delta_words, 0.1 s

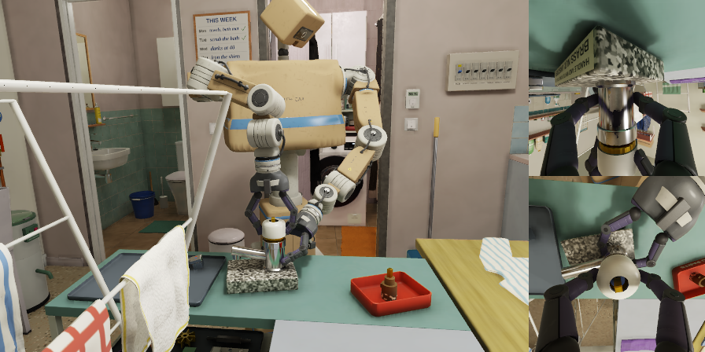R 11 313 845, 5 100 3, 99 -5 -14, 49, tips 0 -32 145, 0 34 146. L 16 387 847, -61 42 -67, 74 0 -67, 44, tips 0 29 145, 0 -31 146. Base. Camera 448, -1 21 98, 100 3 0

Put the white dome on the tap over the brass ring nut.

R down 9 near 1 close 15t500532488i500453479 L right 3 down 4 tipaway 0 close 15t500468486i500546478 B500500500
